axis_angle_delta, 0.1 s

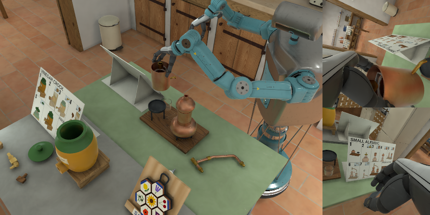R 523 -252 350, 0 26 -96, 100 1 1, 28, tips 15 25 124, 22 69 125, 4 68 125. L 704 154 424, 35 24 -91, -57 82 -1, 85, tips 16 2 125, 20 -99 126, 5 -96 126. Base. Camera 639 1169 1184, 5 -71 -71, -100 -7 0

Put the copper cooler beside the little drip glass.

right position: 0.0 0.0 0.0; gripper: 2.8; thumb: 0.0 0.0 0.0; middle: 0.0 0.0 0.0
left position: 0.0 -0.4 -1.5; rotation: 0.00 0.00 1.00 1.8; gripper: 7.0; thumb: 0.0 -2.4 0.1; index: -0.1 1.0 0.2; middle: 0.0 1.1 0.0
base: 0.0 0.0 0.0
